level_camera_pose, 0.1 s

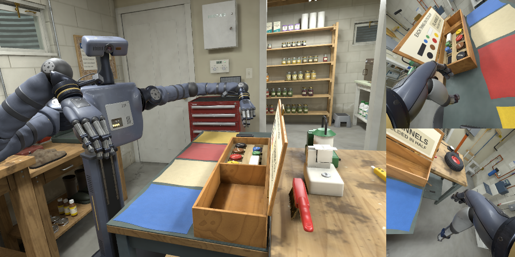R -261 185 590, 0 100 0, 78 0 -62, 96, tips 15 -12 123, 21 106 124, 4 106 125, -13 107 122, -28 104 102. L 263 318 1283, 1 99 -11, -2 11 99, 50, tips 15 -14 124, 24 -79 126, 7 -79 126, -10 -40 66, -21 -39 59. Base. Camera 432, -2 25 97, 100 7 0
R435546397500600500578500438096t500500500i500500500m500500500r500500500l500500500 L566580571501599489498511599050t500500500i500500500m500500500r500500500l500500500 B500500500

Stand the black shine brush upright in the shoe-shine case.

L568582580499599490509510599051i500499500r500500499l501500500
